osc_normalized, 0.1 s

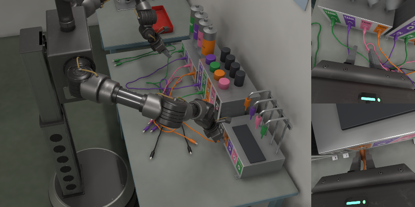R 668 -351 57, 49 -1 -87, 0 -100 1, 15. L 551 234 161, 57 0 -82, 0 -100 0, 34. Base. Camera 112 -1380 1420, 16 69 -70, 97 -23 -1

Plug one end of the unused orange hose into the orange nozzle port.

[0.010, 0.002, -0.001, 0.001, -0.012, 0.002, 1.00, 0.000, 0.000, 0.000, 0.000, 0.000, 0.000, 0.38, 0.000, 0.000, 0.000]
